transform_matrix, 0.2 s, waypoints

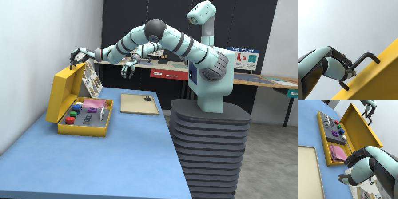R 455 -224 181, 11 9 -99, 75 65 15, 28, tips 12 19 104, 18 60 105, 4 60 105. L 720 72 289, 71 -1 -71, -71 1 -71, 1, tips 13 -31 104, 18 -45 104, 3 -45 105. Base. Camera 452 1312 488, -9 -96 -28, -99 6 11
right matrix: -0.653 0.749 0.114 0.455 0.757 0.646 0.093 -0.224 -0.004 0.147 -0.989 0.181; gripper: 0.028; thumb: 0.012 0.019 0.104; index: 0.018 0.060 0.105; middle: 0.004 0.060 0.105
left matrix: -0.012 -0.705 0.709 0.720 -1.000 0.008 -0.009 0.072 0.000 -0.709 -0.705 0.289; gripper: 0.001; thumb: 0.013 -0.031 0.104; index: 0.018 -0.045 0.104; middle: 0.003 -0.045 0.105
base: 0.000 0.000 0.000

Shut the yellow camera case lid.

right matrix: -0.653 0.749 0.115 0.454 0.758 0.646 0.093 -0.225 -0.005 0.148 -0.989 0.182; gripper: 0.029; thumb: 0.013 0.019 0.104
left matrix: -0.012 -0.712 0.702 0.705 -1.000 0.009 -0.009 0.072 0.000 -0.702 -0.712 0.289; gripper: 0.000; thumb: 0.015 -0.050 0.097; index: 0.017 -0.038 0.102; middle: 0.004 -0.039 0.102
